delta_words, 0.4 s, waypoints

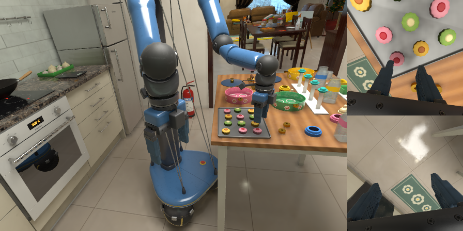R -40 318 412, 0 100 0, 68 0 73, 94. L 324 448 735, 0 100 1, 72 -1 69, 43. Base. Camera 519, -5 48 88, 99 10 0

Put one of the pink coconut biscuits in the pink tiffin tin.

R right 0 L left 12 down 20 near 16 tipaway 0
